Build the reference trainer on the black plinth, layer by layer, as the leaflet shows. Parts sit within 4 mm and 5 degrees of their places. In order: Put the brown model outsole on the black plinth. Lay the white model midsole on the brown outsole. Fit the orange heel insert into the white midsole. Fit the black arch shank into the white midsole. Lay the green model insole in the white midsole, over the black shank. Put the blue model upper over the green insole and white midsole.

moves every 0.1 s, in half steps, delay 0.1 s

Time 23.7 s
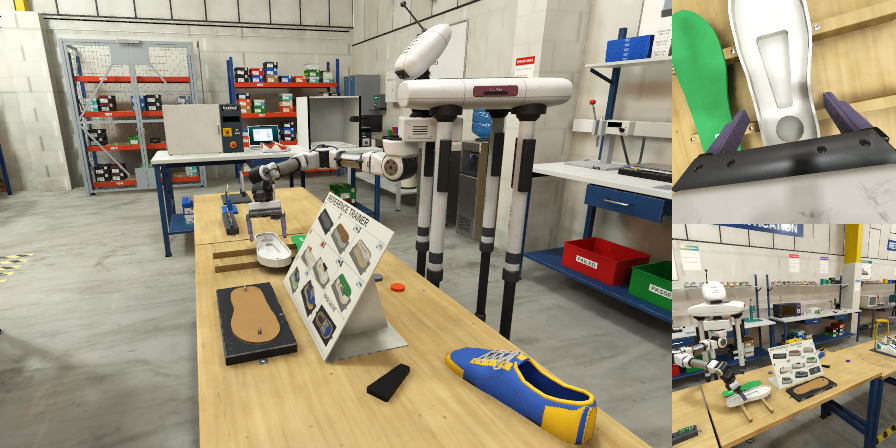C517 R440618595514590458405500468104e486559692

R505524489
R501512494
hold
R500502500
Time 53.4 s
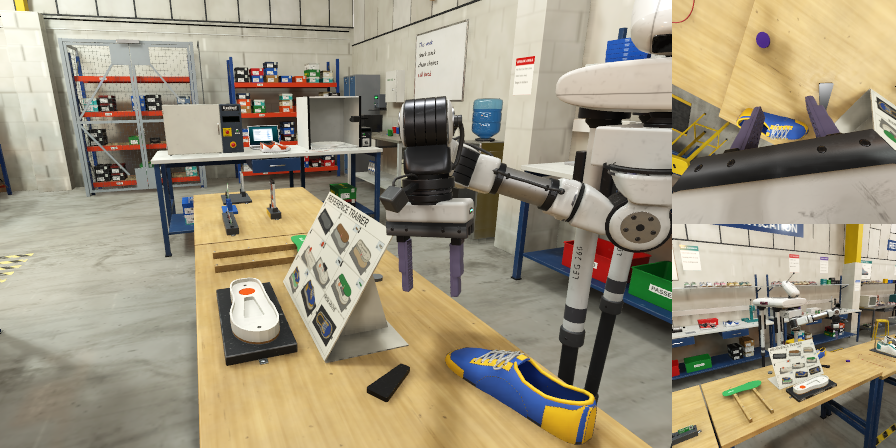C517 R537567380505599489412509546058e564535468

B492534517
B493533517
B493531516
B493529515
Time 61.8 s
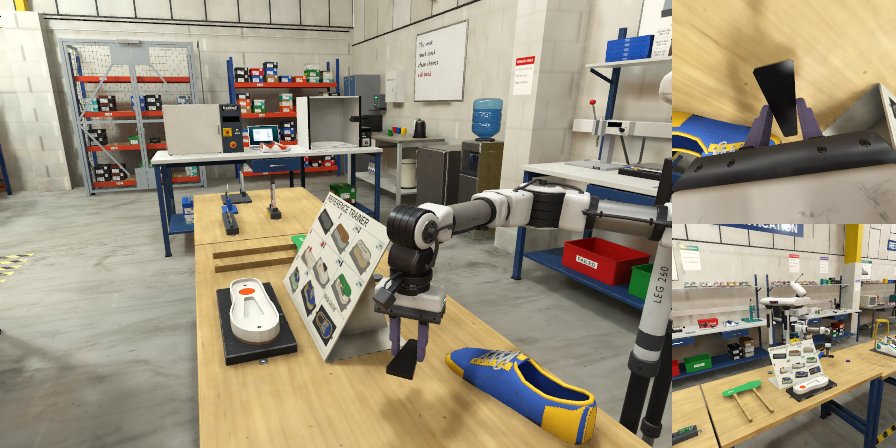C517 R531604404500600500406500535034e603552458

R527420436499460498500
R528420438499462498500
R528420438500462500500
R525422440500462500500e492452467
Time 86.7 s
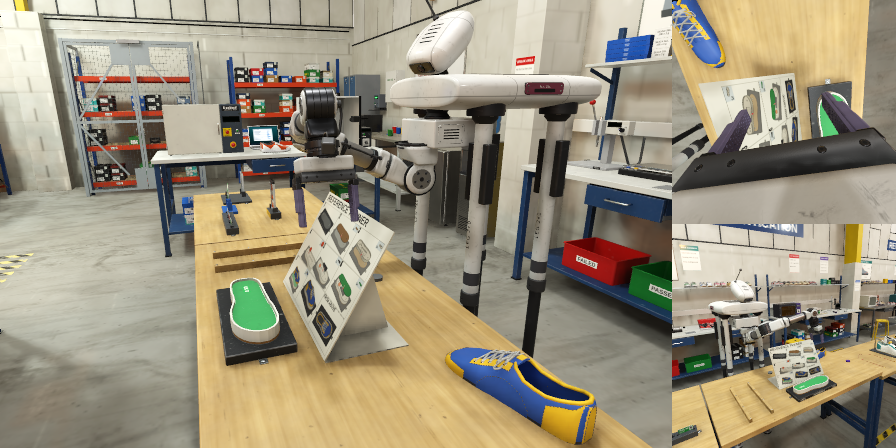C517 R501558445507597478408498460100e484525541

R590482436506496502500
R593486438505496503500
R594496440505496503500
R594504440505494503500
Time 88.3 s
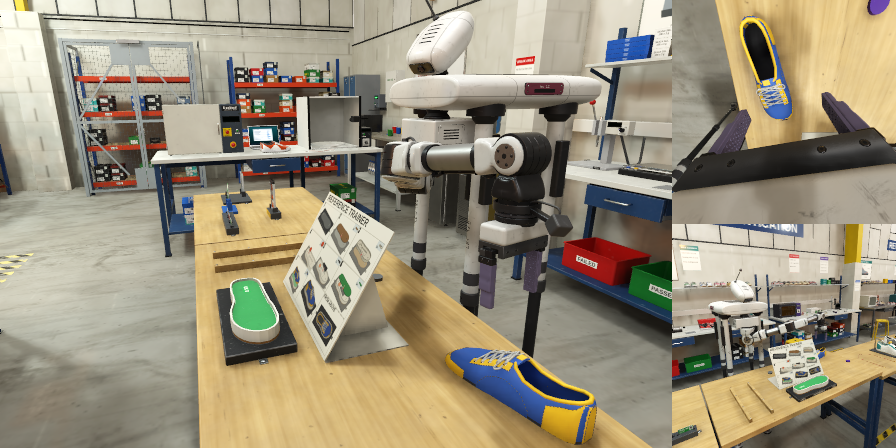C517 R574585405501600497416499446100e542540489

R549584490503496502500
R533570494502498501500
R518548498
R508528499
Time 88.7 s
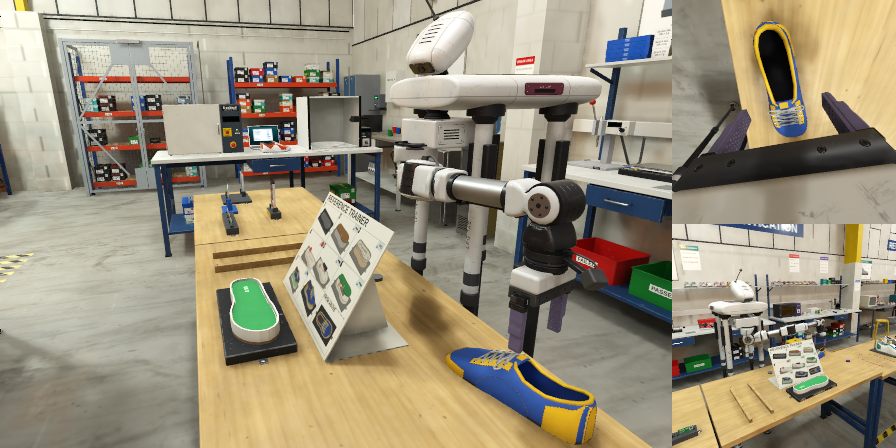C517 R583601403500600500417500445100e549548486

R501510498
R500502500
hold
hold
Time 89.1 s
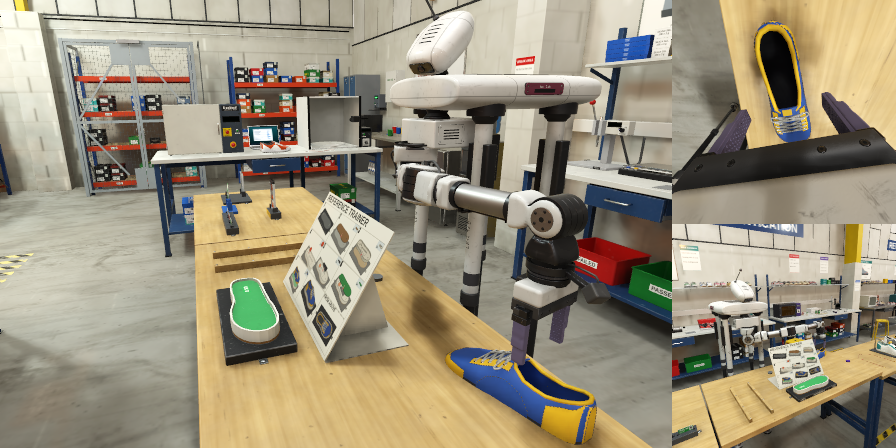C517 R584603403500600500417500445100e549548486

hold
R500512500
R498526499500498500500
R497544500
R496558499
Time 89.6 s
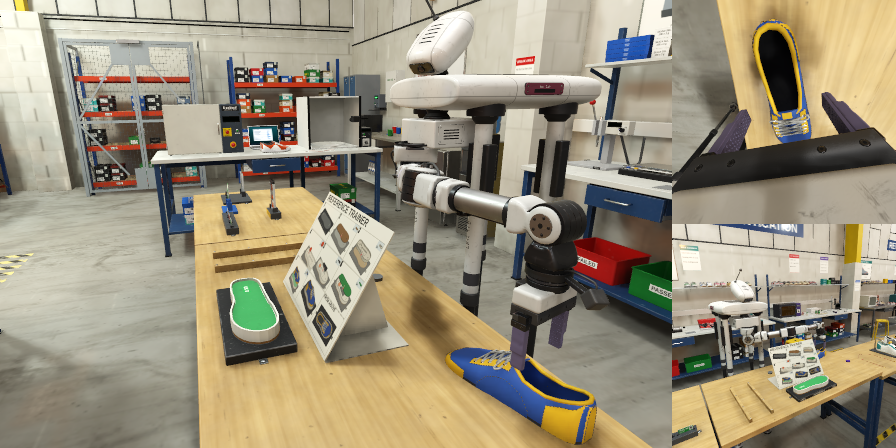C517 R583610403500600500417500444100e549551486

R497564500
R500566500
R500558500
R500550500
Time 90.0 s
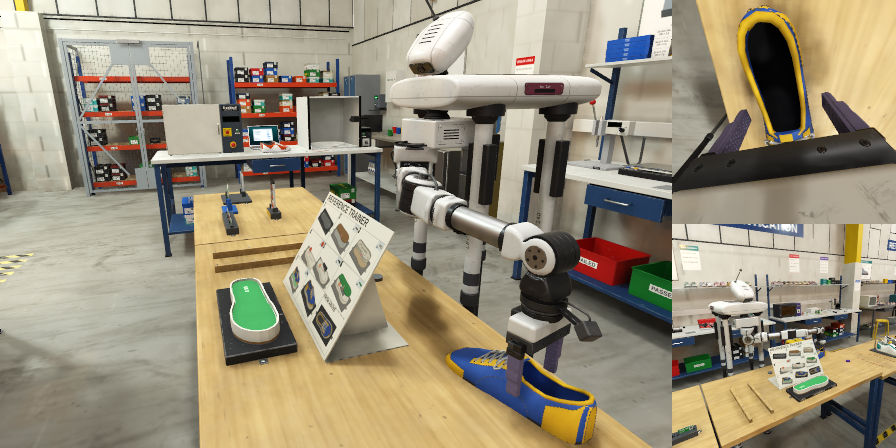C517 R583621403500600500417500444100e548557486

R500534500
R501520498
hold
R500502500
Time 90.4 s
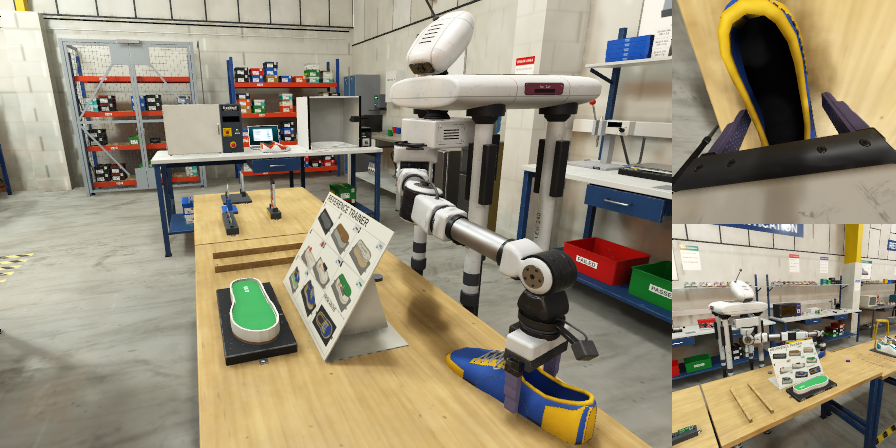C517 R583626403500600500417500444100e549560486

hold
R500500500500500500460
hold
hold
hold
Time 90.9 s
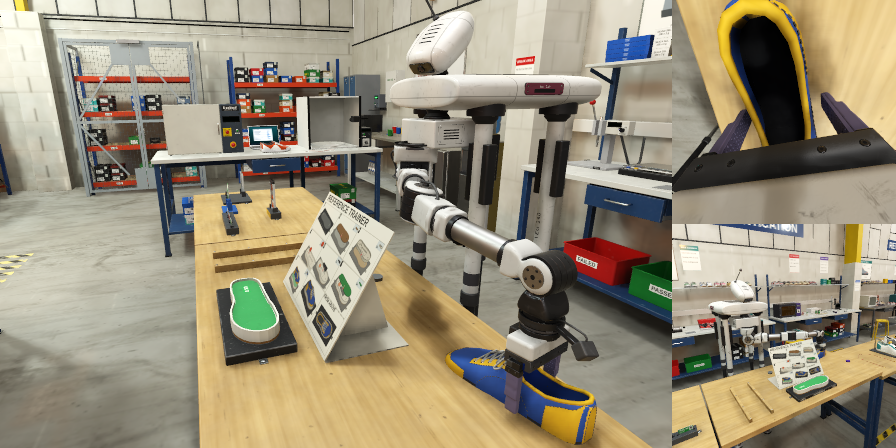C517 R583626403500600500417500444083e549560486

hold
hold
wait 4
R500492500
R499482502
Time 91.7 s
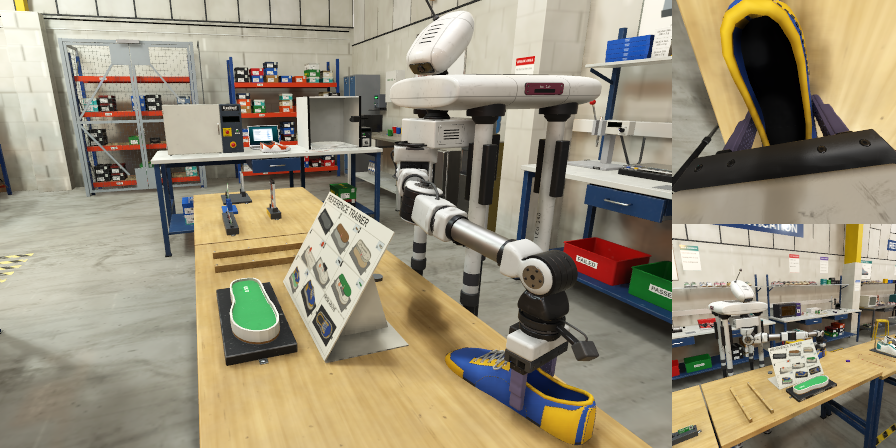C517 R583626403500600500417500444072e549560486

R496460499500506500500
R491440496500514500500
R476418493500530500500
R463408491502546501500
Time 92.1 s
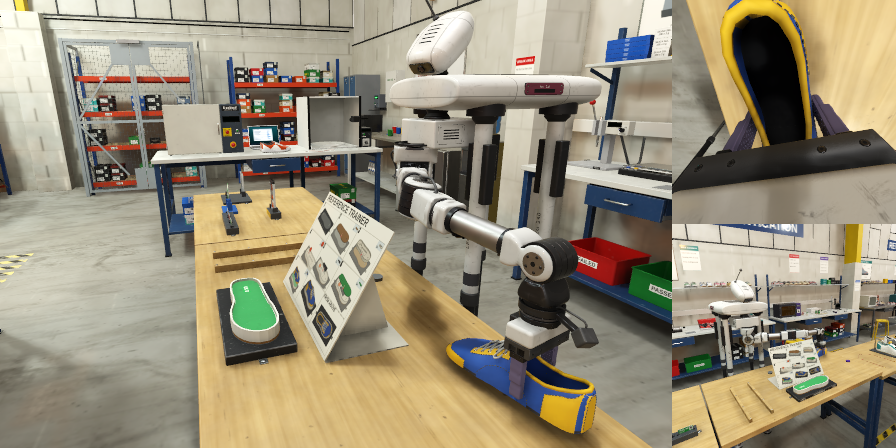C517 R582617402500600500414500450072e547554486

R453410491502556501500
R451422492500558500500
R443430494500558500500
R438436498500558500500
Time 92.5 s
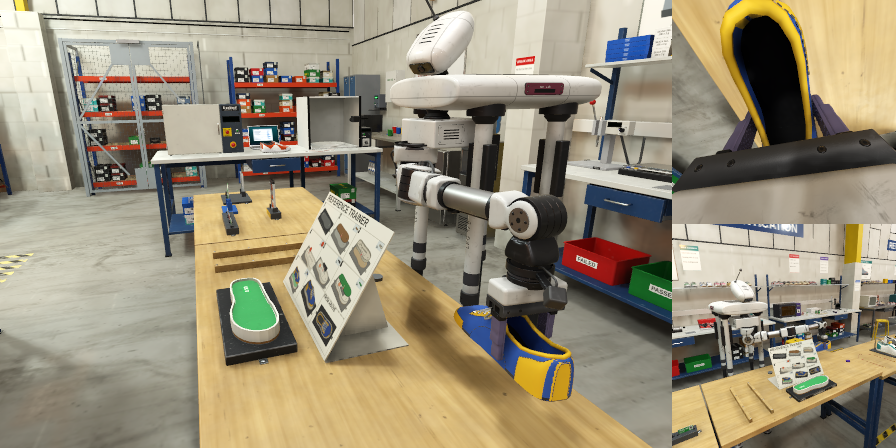C517 R570598400500600500400500493072e546546487

R431440500502558501500
R426442501502558501500
R418448505500560500500
R413452509500560500500
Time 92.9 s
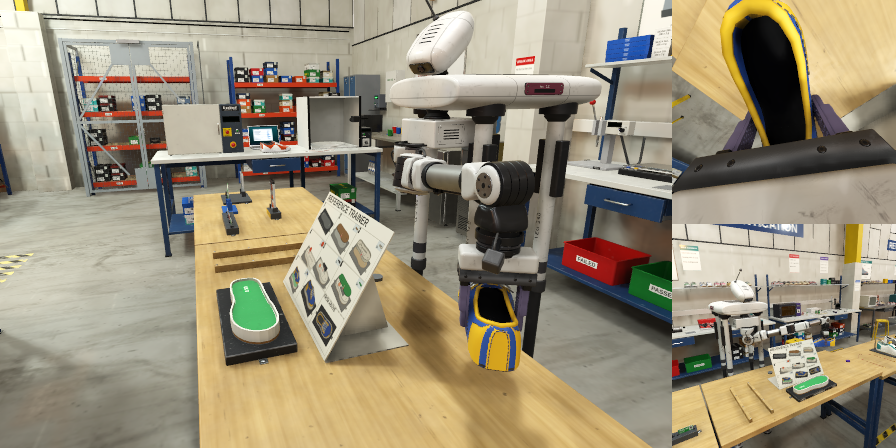C517 R557587400500600500405500530072e542540489

R408458516502558501500
R403462519502558501500
R397470525500558500500
R395476531500558500500
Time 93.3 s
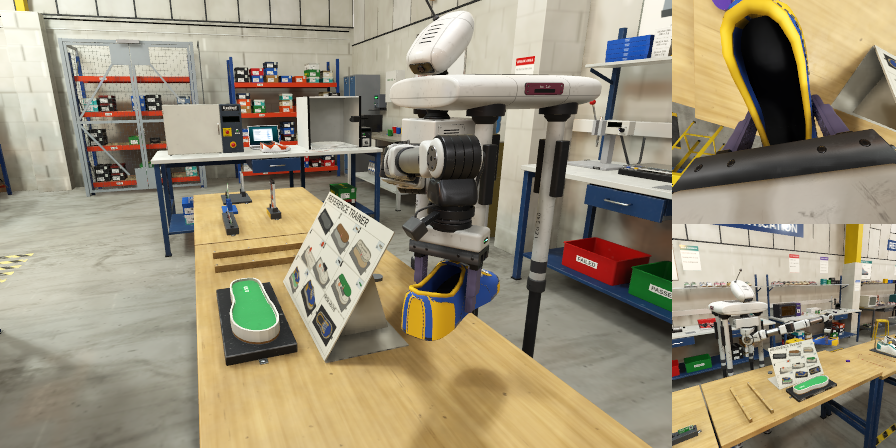C517 R535578404500600500430500571072e532536493

R394482535501558498500
R396488539501556498500e432482540
R397494545500554500500
R396498549502554501500
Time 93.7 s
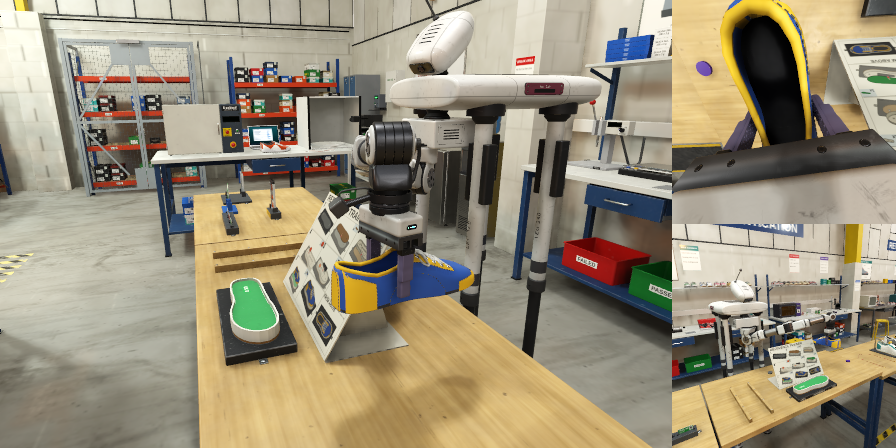C517 R515576411500600500460500592072e517533501

R400504554501554498500
R402510558501554498500
R404514562500552500500
R409516566500552500500
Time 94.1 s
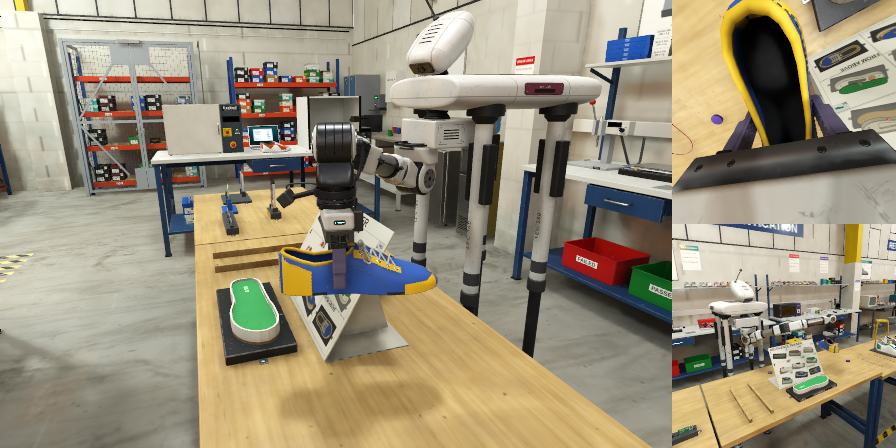C517 R494577422500600500498500600072e502531513

R414520569501550498500
R415524572501550498500
R420528575500552500500
R423530578500552500500
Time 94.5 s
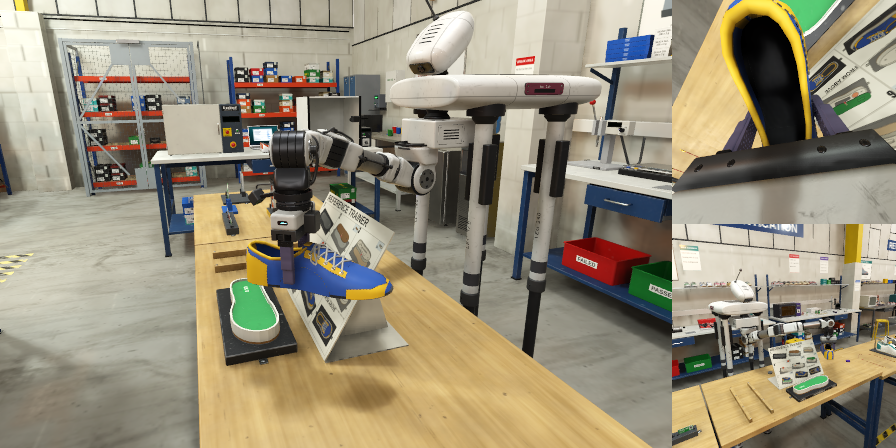C517 R476582436500600500535500594072e490531527

R428532581501552498500
R431536583501552498500
R437538585500552500500
R440540588500550500500
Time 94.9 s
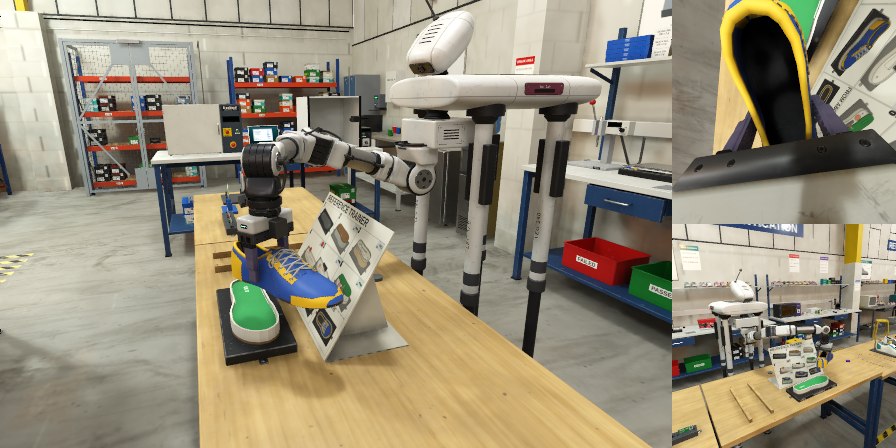C517 R461589453500600500567500574072e481531544

R445542591500546500500
R450546592501542498500
R455548591500536500500
R462552588500530500500
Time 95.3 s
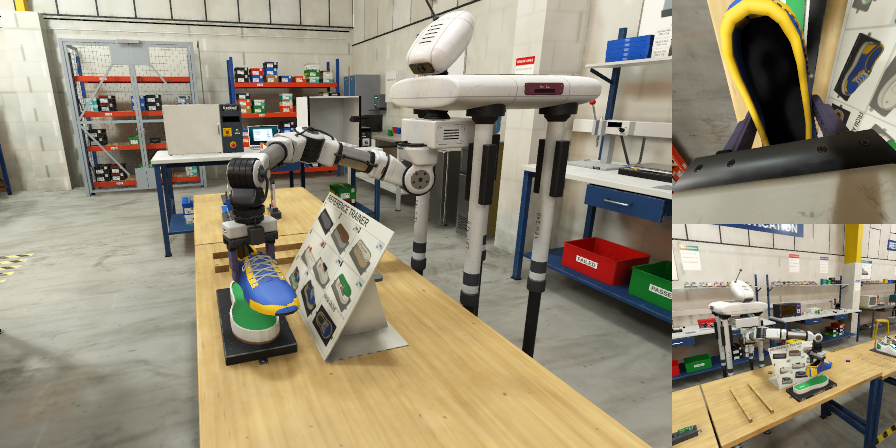C517 R449600475500600500589500546072e476532560

R472550578500522500500
R479546561501512498500
R489534536
R497522515500500500500
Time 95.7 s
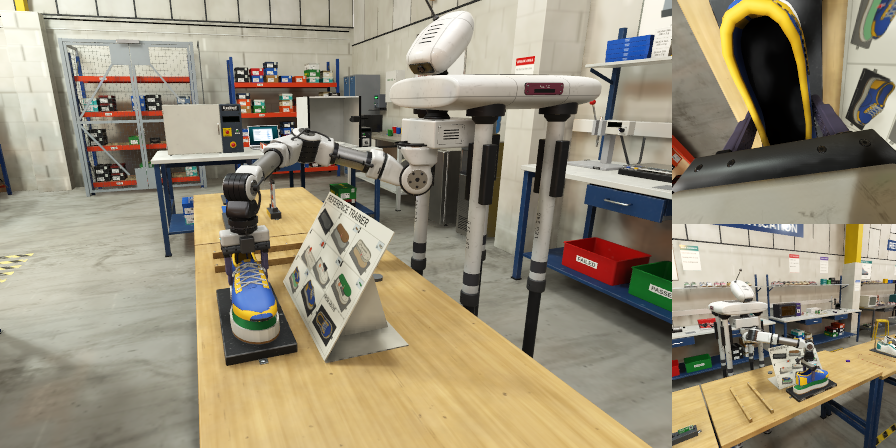C517 R444609488501600501593499536072e474534571

R500510503
hold
R500498500
hold
hold
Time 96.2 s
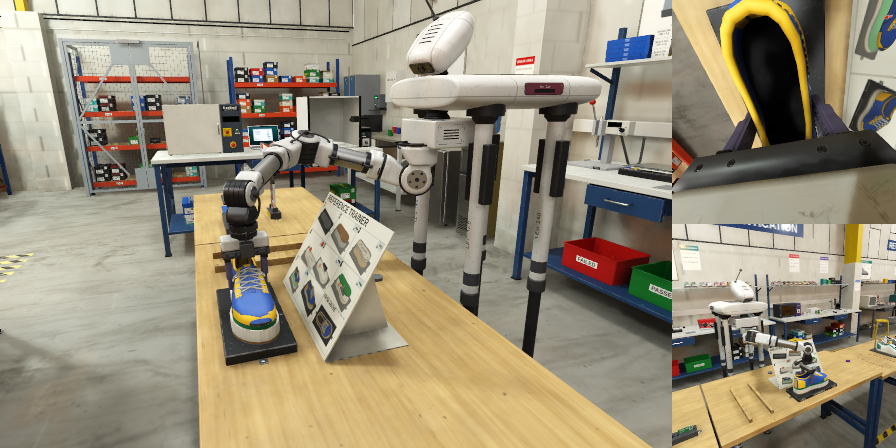C517 R444611488500600501593499536072e474534571

hold
R500500500
R500502500497500500500
R500506500
R500508500
R500508500
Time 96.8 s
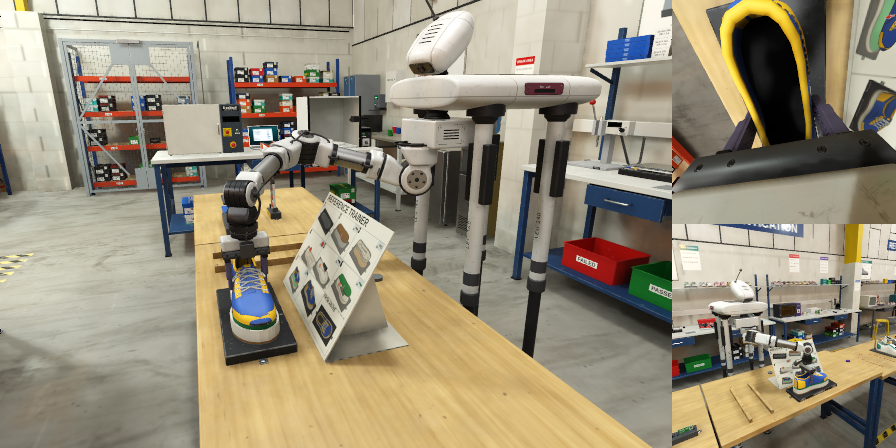C517 R444612488500600500593500536072e474535572

R501508498
R501508498
R500508500
R500510500500500500520
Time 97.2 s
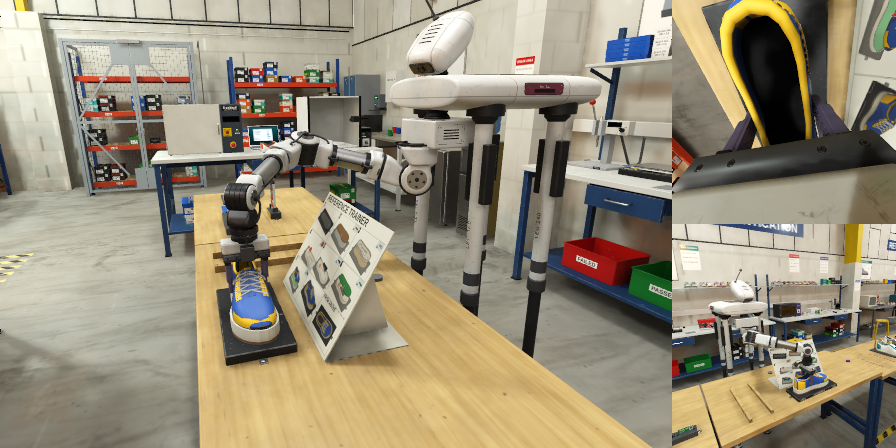C517 R444614488500600500593500536072e474536572

hold
hold
hold
hold
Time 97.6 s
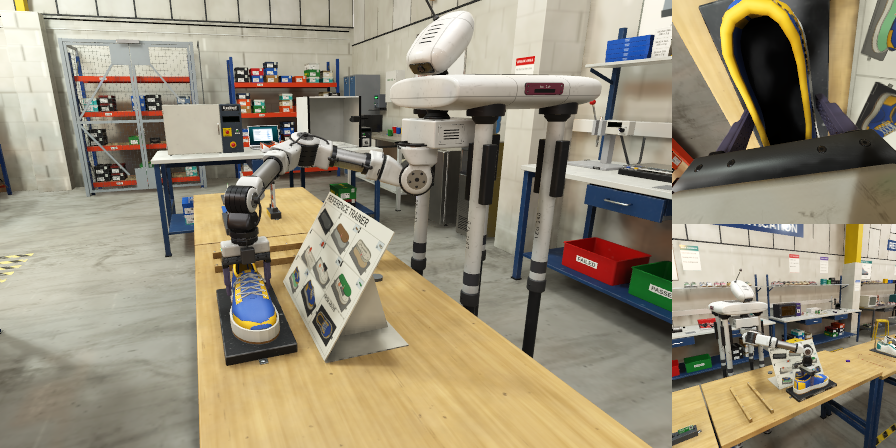C517 R444615488500600500593500536092e474536571

hold
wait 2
R500492500
R500482500
R500464500
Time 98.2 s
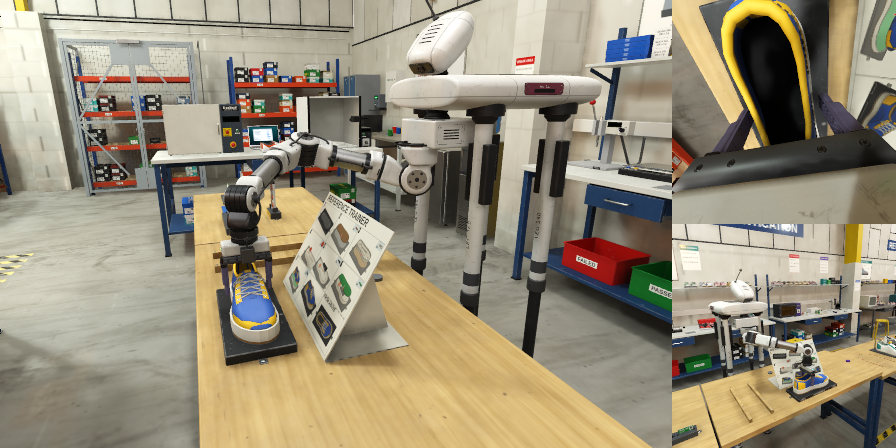C517 R444613488500600500593500536092e474535572

R500450500
R500440500
R499440502
R498446503
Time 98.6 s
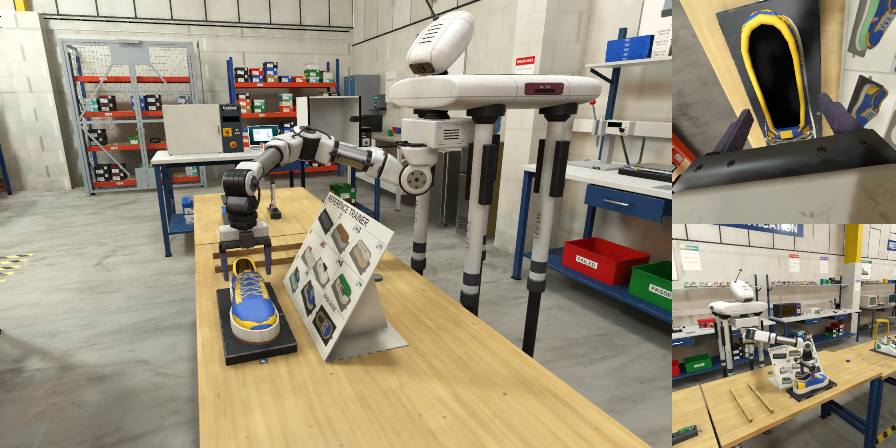C517 R444600488500600500593500536092e475530572

R496454509
R491464533e504488532
R484470560e500504559
R477472584e503504576
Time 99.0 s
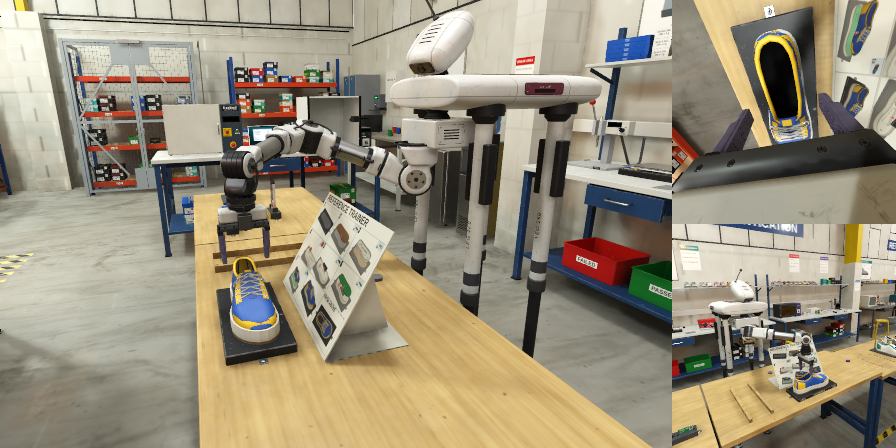C517 R442593497500600499593500536092e476528579

R473470596e506508585
R473466601e509512585
R473466596
R479472581
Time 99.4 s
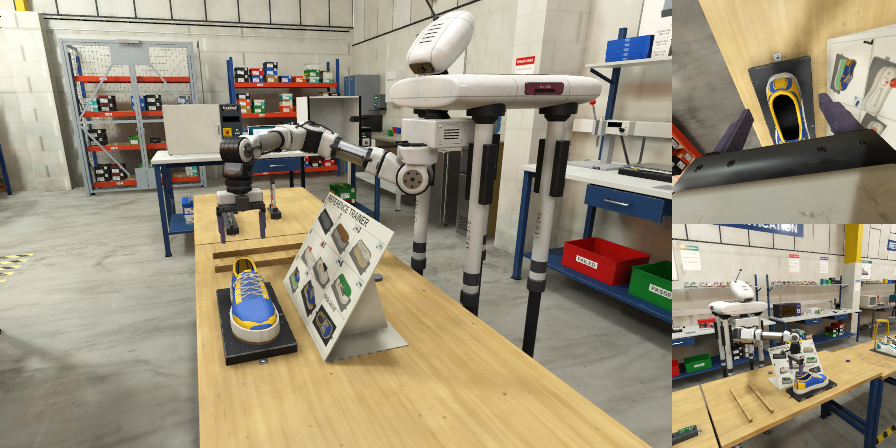C517 R436586517500600499593500536092e478529596

R483478562
R491488537
R494494518500500500500
R498498506
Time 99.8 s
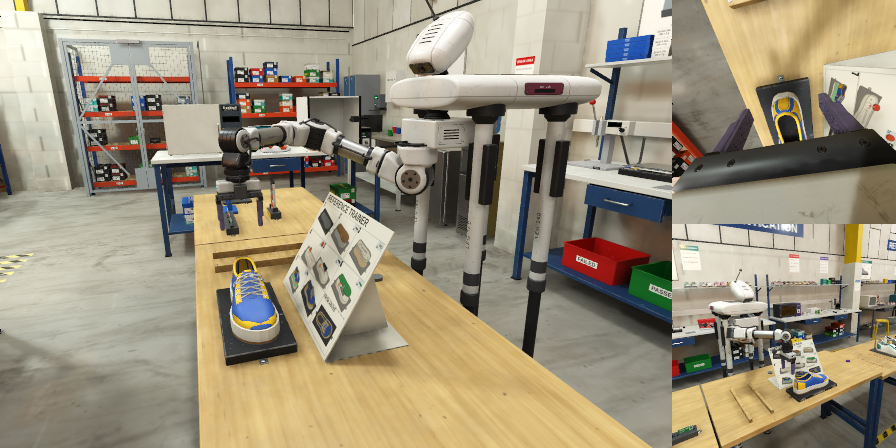C517 R434583524500600499593500536092e481527602

hold
hold
hold
hold
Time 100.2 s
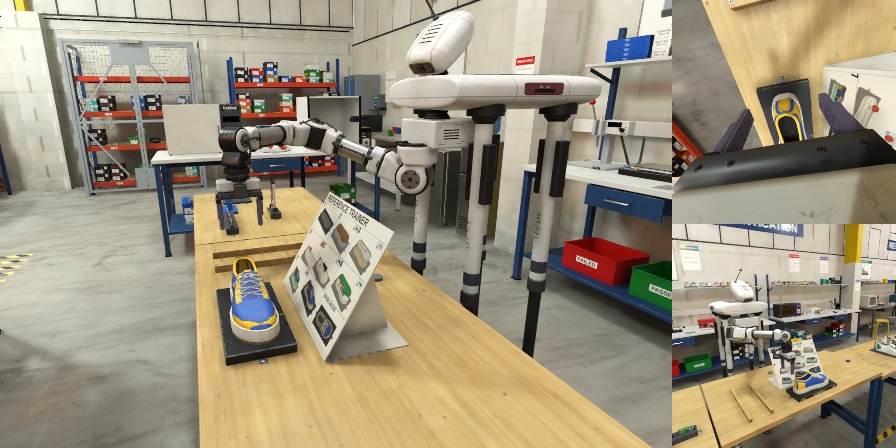C517 R434583524500600499593500536092e481527602

hold
hold
hold
hold
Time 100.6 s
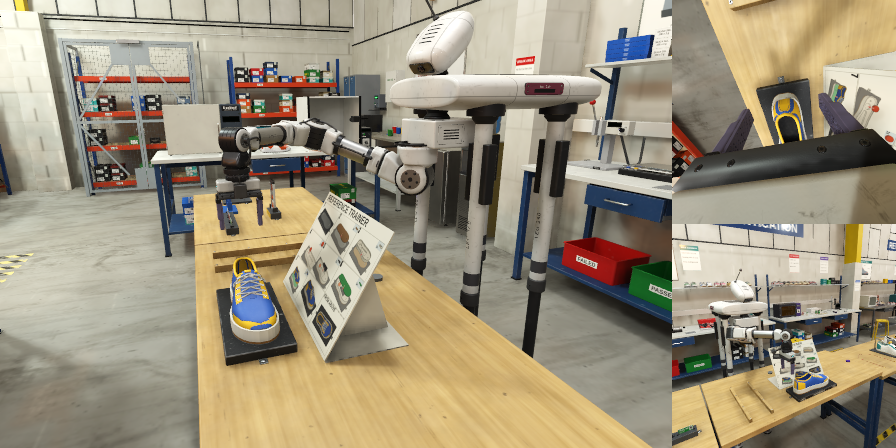C517 R434583524500600499593500536092e481527602

done
